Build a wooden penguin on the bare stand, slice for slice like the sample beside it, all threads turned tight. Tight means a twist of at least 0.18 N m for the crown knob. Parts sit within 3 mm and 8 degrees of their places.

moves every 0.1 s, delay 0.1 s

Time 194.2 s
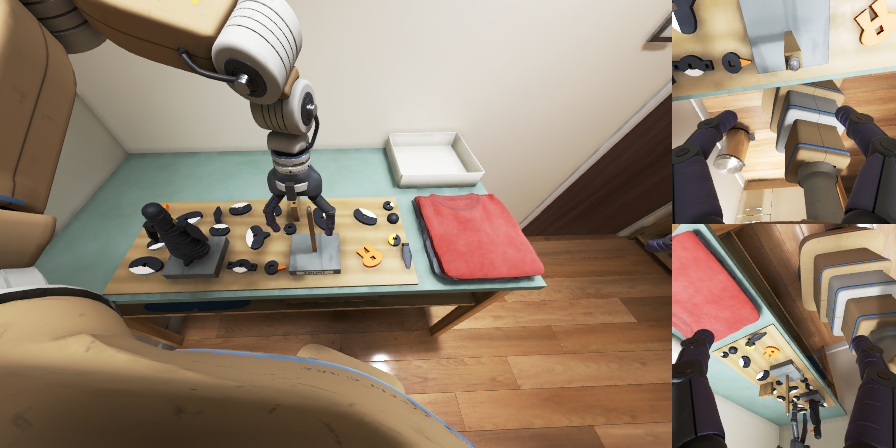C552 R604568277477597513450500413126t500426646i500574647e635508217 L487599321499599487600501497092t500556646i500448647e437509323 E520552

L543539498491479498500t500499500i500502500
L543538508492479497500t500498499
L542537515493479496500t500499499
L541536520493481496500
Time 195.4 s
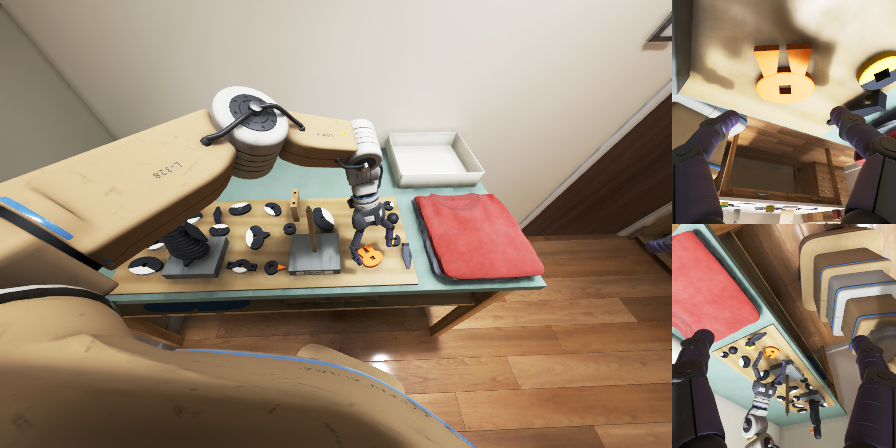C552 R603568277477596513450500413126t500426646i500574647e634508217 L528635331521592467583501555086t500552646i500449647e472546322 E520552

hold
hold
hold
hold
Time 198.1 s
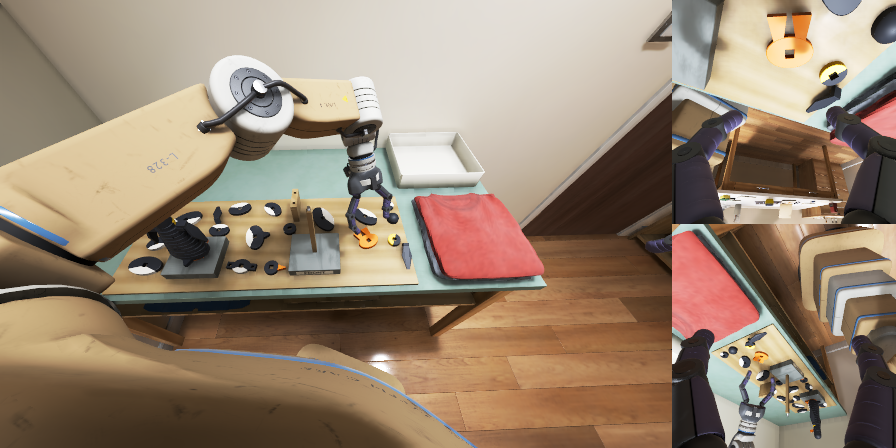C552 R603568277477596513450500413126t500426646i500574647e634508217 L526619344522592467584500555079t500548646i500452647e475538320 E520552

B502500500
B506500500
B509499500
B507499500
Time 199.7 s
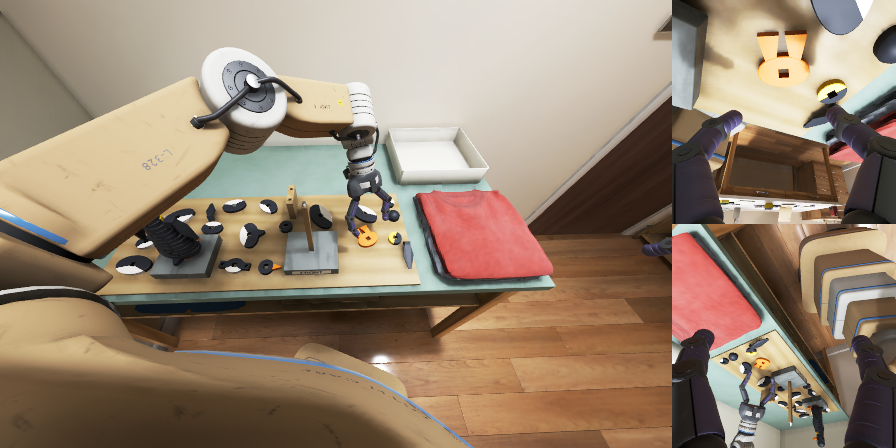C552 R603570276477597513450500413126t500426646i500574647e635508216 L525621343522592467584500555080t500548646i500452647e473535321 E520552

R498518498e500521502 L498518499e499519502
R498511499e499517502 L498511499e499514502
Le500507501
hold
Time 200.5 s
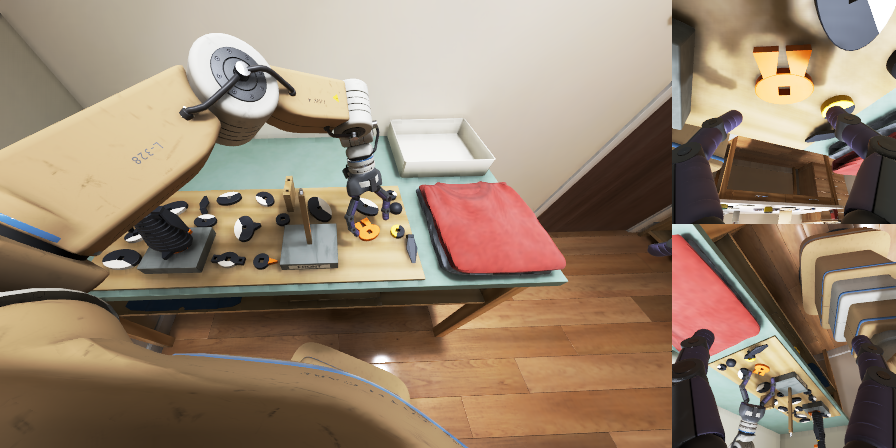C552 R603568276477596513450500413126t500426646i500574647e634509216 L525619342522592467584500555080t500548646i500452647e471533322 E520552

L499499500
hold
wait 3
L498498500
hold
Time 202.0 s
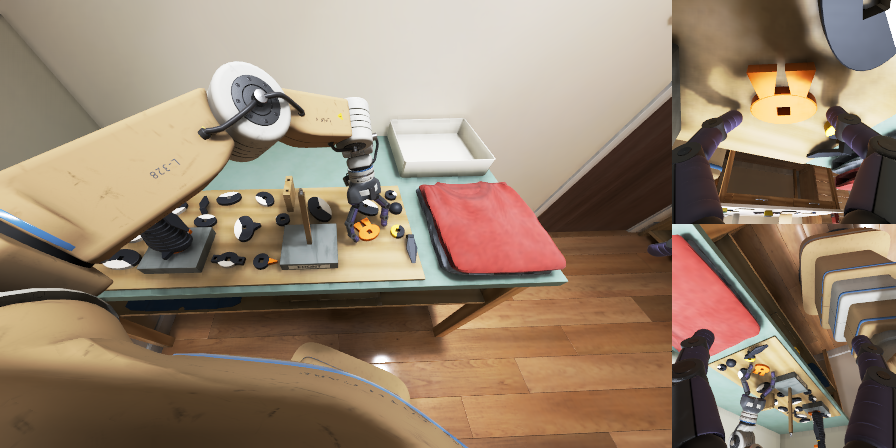C552 R603568276477596513450500413126t500426646i500574647e634509216 L525626342521592467584501555080t500548646i500452647e473539321 E520552

L498499499
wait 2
L498500499
hold
L499501499
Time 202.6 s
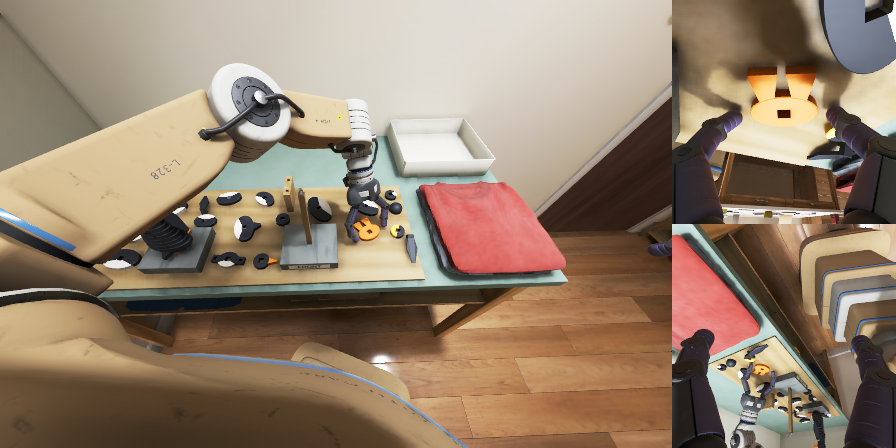C552 R603568276477596513450500413126t500426646i500574647e634509216 L525627342521592467584501555080t500548646i500452647e473539321 E520552

L499501499
L498501498
L498498498
hold
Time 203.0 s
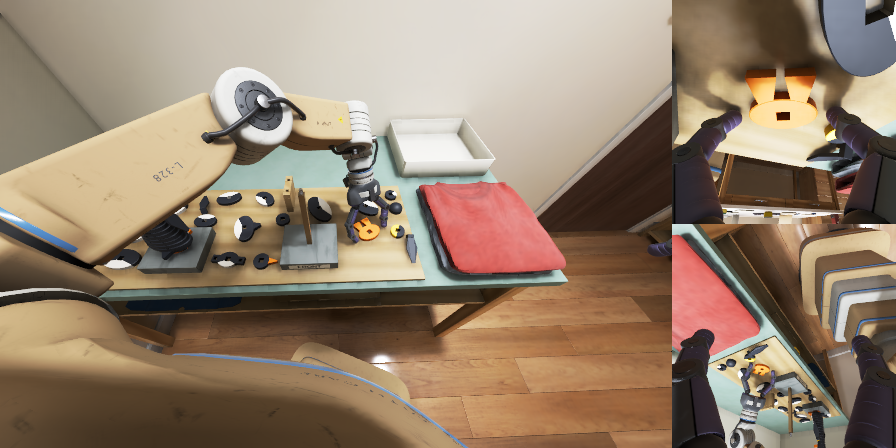C552 R603568276477596513450500413126t500426646i500574647e634509216 L525627343521592467584501555080t500549646i500452646e473540321 E520552

hold
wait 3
L498500499
hold
hold
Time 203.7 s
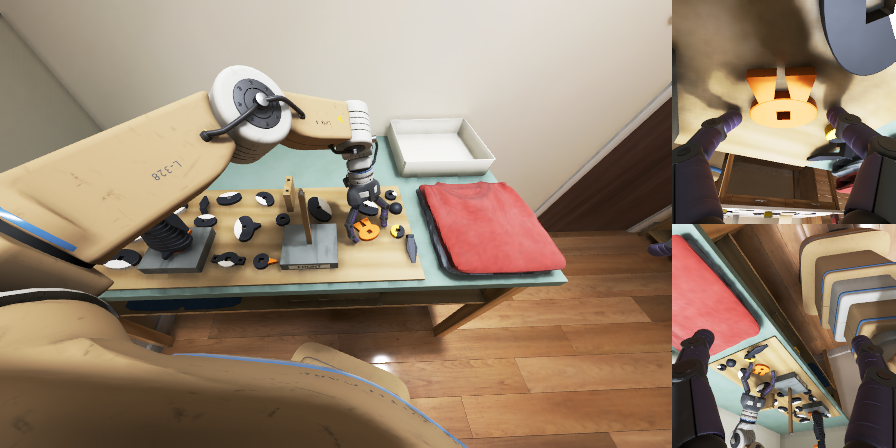C552 R603568276477596513450500413126t500426646i500574647e634509216 L525627342521592467584501555080t500549646i500452647e473540321 E520552

Lt500493500i500506500
Lt500487500i500512500
hold
Lt500499500i500502500
Lt500486498i500521497
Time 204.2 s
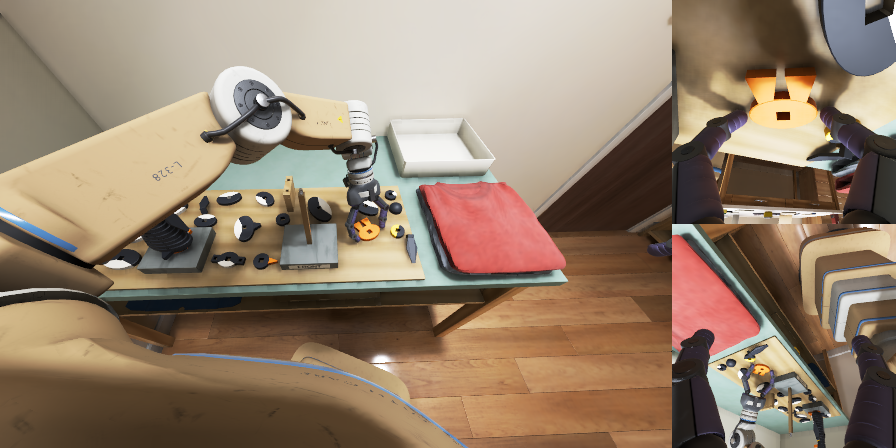C552 R603568276477596513450500413126t500426646i500574647e634509216 L525627343521592467584500555065t500541646i500459647e473540321 E520552

Lt500473493i500540488
L498498498t500463488i500551479
L497490499t500466489i500548480
L495479501500497500500t500468490i500545482
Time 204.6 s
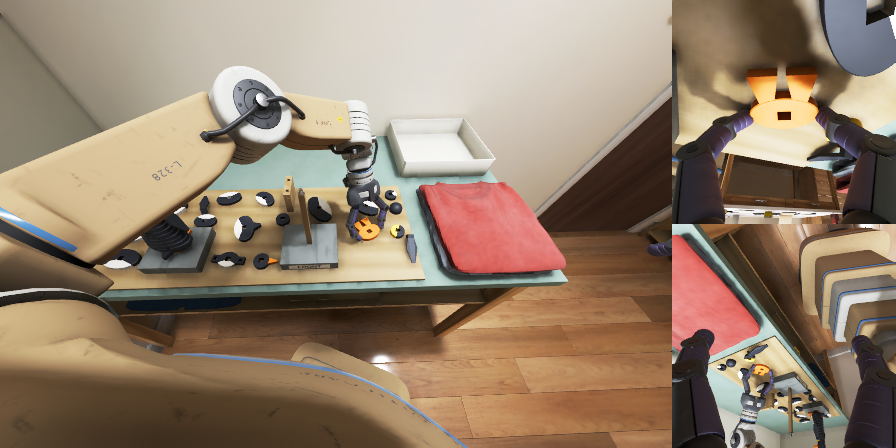C552 R603568276477596513450500413126t500426646i500574647e634509216 L525627342521592467584501555057t500537646i500464646e473540321 E520552

L489469506500486500500t500474493i500537488
L483462511500475500500t500478495i500532491
L478461514500467500500
L475462515500462500500
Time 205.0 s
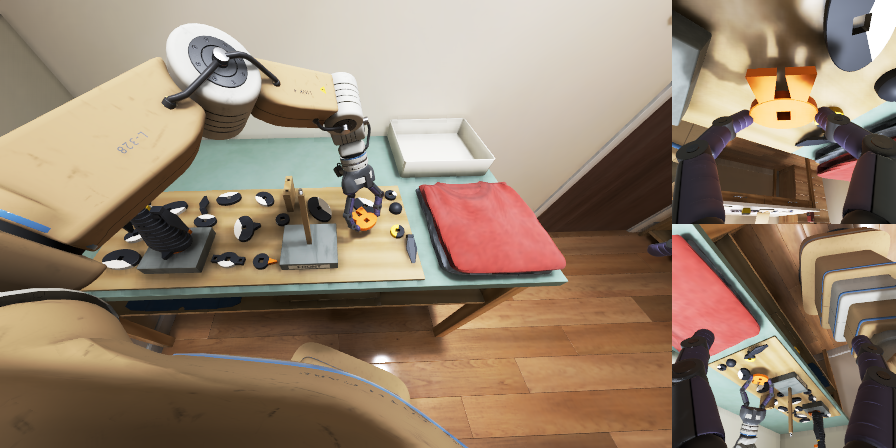C552 R603568276477596513450500413126t500426646i500574647e634509216 L521616346527592473571500570057t500537645i500464646e463530325 E520552

L475463514499459500500t500477495i500534490
L477463510499459500500
L480463503500458500500
L483464496500458500500e470482494
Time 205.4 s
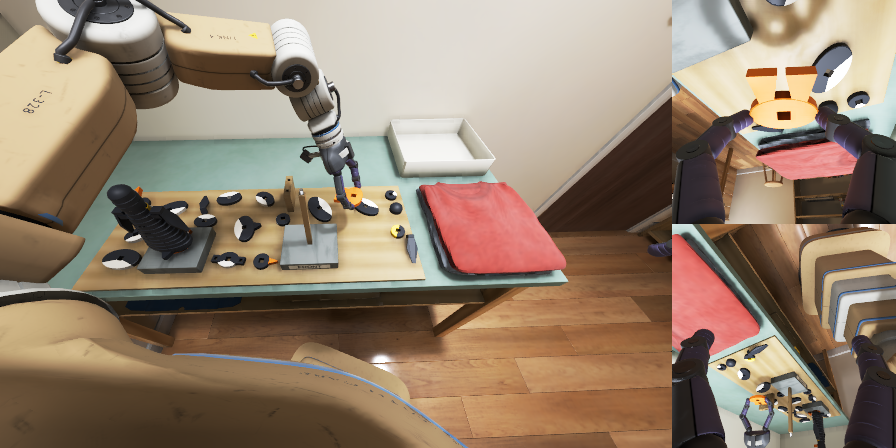C552 R603568276477596513450500413126t500426646i500574647e635509215 L512600352538592492520500598057t500537646i500464646e439523328 E520552

L485464489499457500500
L488465482499457500500
L491467477499458500500
L492469473499458500500e516463484
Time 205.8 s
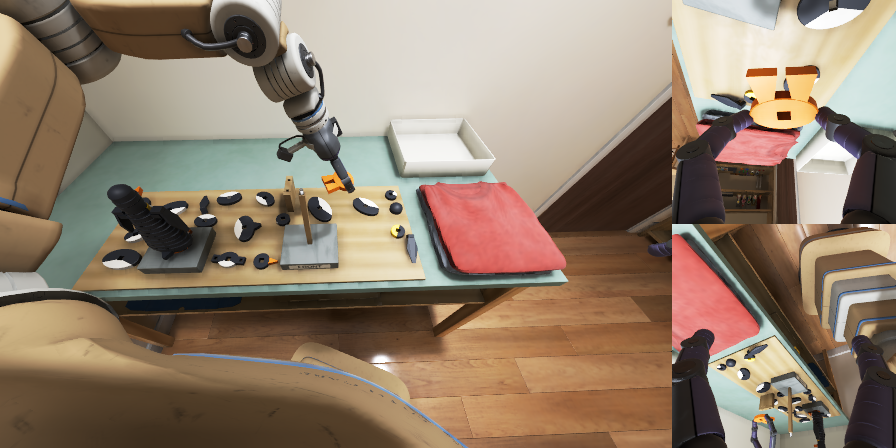C552 R603568276477596513450500413126t500426646i500574647e635509216 L506585349536592517458500591057t500537646i500464646e429514325 E520552

L490469471499457501500e523449473
L487471470499458501500e525445464
L478477472499459501500e519454464
L470484475499461501500e512464467
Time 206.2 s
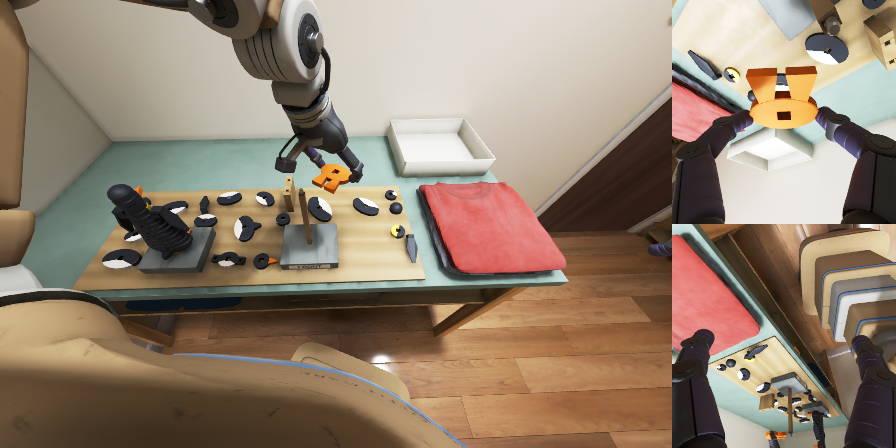C552 R603568276477597513450500413126t500426646i500574647e635509216 L502572338520592535413500550057t500537646i500464646e435496314 E520552

L467494481499468501500e505479478
L470502487499475501500e501488486
L479508492498484501500e503493491
L488510495498492501500e504497497
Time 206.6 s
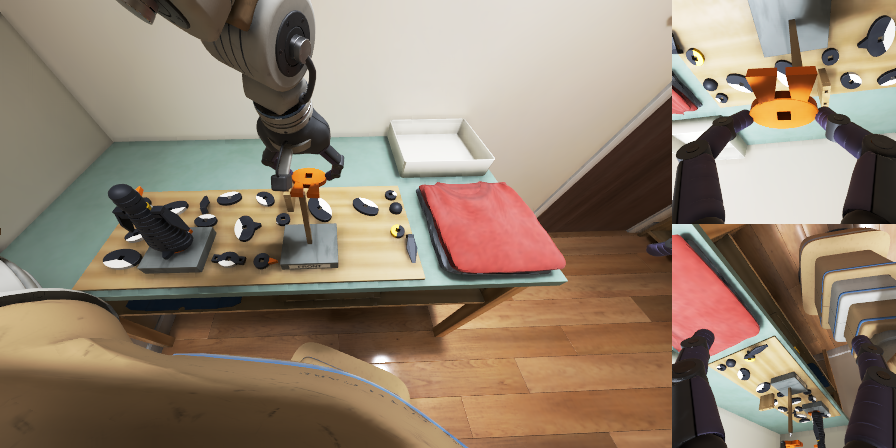C552 R603568276477596513450500413126t500426646i500574647e635509216 L489569330502592540400501504057t500537646i500464646e437485304 E520552

L494507497
L497502498500499500500
hold
hold
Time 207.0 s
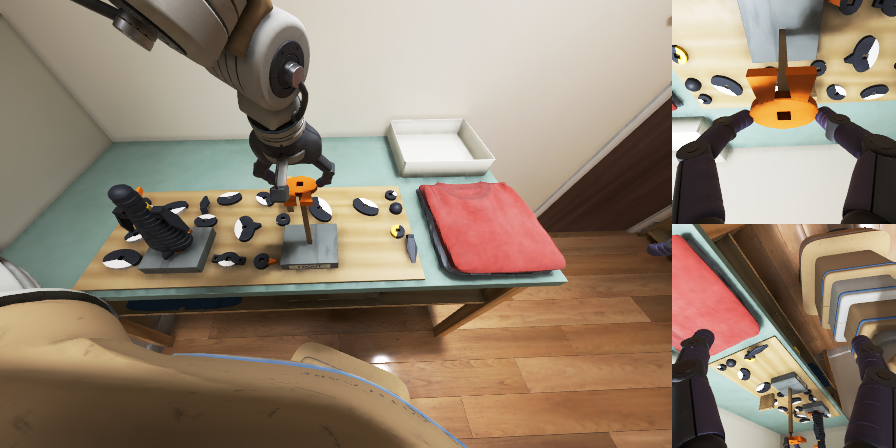C552 R603568276477596513450500413126t500426646i500574647e635509216 L486572329499592539400500497057t500537646i500464646e438484303 E520552

L499500500
L499501502499500500500
L499501503
L499501502
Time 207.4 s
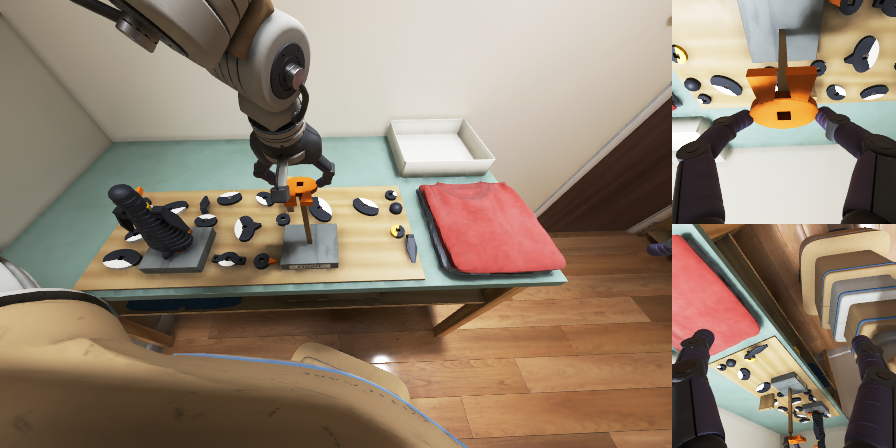C552 R603568276477596513450500413126t500426646i500574647e635509216 L486573330499592539400500497057t500537646i500464646e438484303 E520552

L499504500
L499507499
L499509499
L498510499
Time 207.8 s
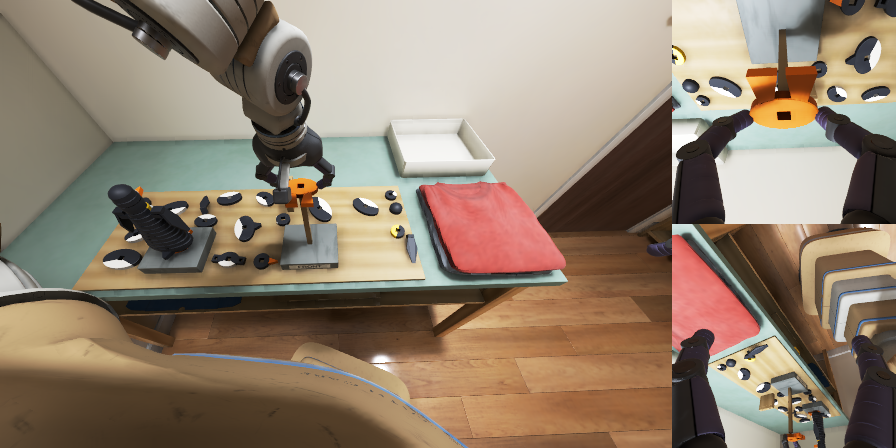C552 R603568276477596513450500413126t500426646i500574647e635509216 L486575330499592538400500496057t500537646i500464646e439486305 E520552

L498514499
L499520499
L499528500
L499536500
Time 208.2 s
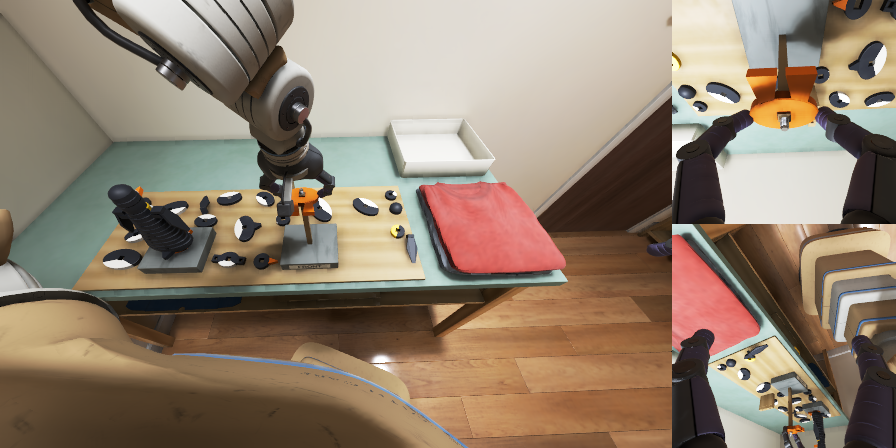C552 R603568276477596513450500413126t500426646i500574647e635509216 L486582330499592538400500497057t500537646i500464646e442489308 E520552

L499541499e519523517
L498542499e520525516
L499542499
L499542499
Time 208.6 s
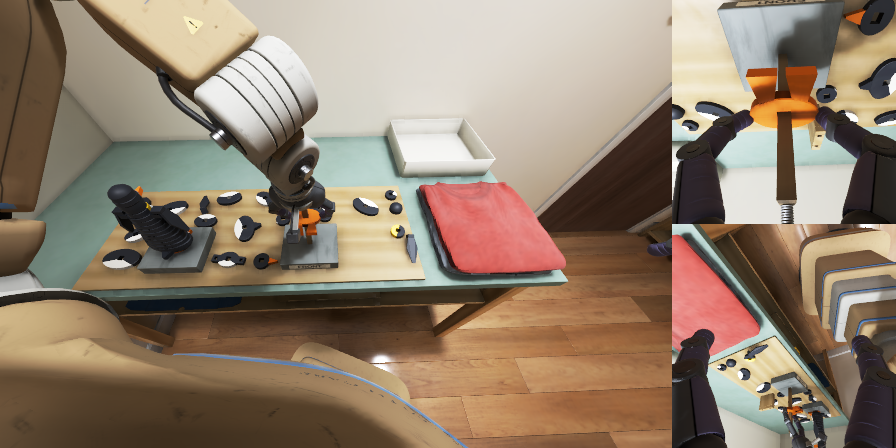C552 R603568276477596513450500413126t500426646i500574647e635509216 L486599330498592538400500496057t500537646i500464646e449498315 E520552

L499535499
L498528498
L499521499
L499513499
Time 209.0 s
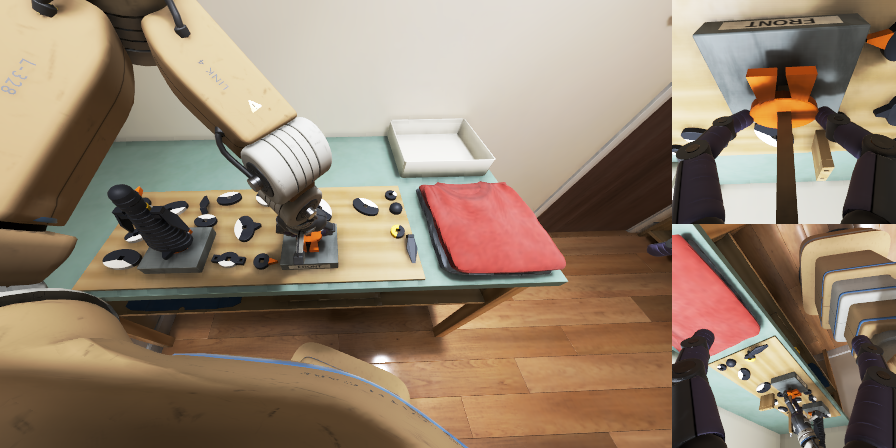C552 R603568276477596513450500413126t500426646i500574647e635509216 L486615330498592538400500496057t500537646i500464646e456511321 E520552

L499508499
L499505499
hold
hold
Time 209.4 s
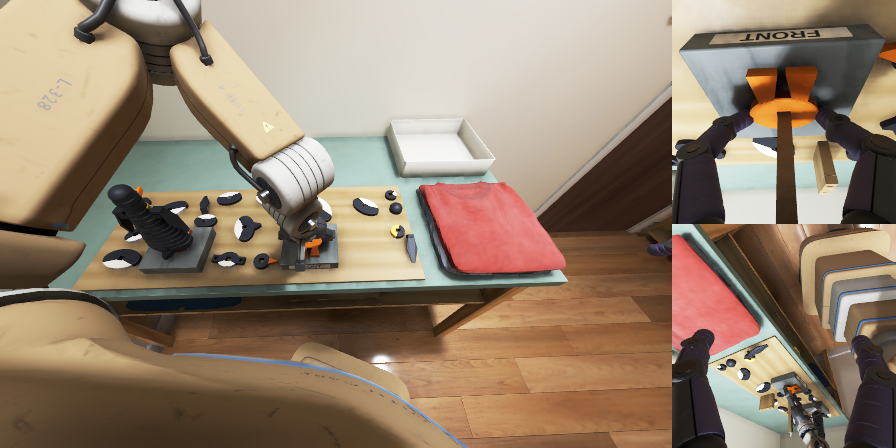C552 R603568276477596513450500413126t500426646i500574647e635509216 L486620330499592538400500497057t500537646i500464646e458515322 E520552

Lt500482497i500526494
Lt500494499i500509499
Lt500501500i500499500
Lt500503500i500497500
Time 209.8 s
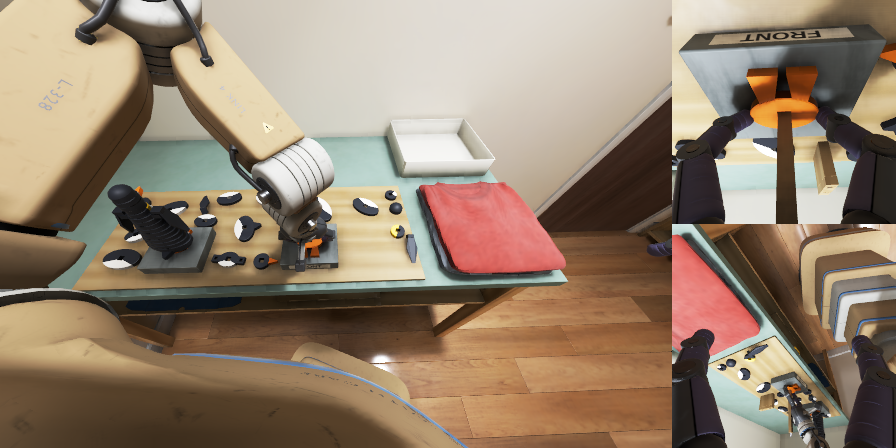C552 R603568276477596513450500413126t500426646i500574647e635509216 L486620330499592538400500497058t500538646i500464646e457515322 E520552

Lt500504500i500495500
Lt500515500i500483500
Li500481500
Lt500509500i500481500
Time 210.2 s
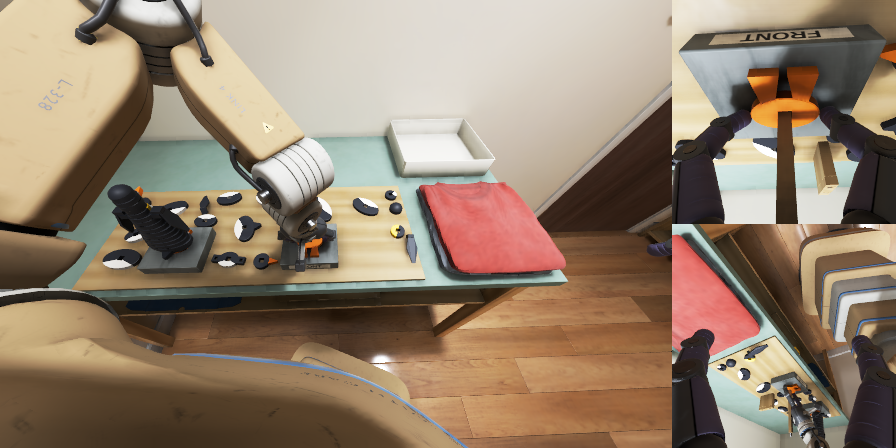C552 R603568276477596513450500413126t500426646i500574647e635509216 L486620330499592538400500497068t500545646i500460646e457515322 E520552

Lt500501500i500486499
Li500492499
Li500501500
Li500506501
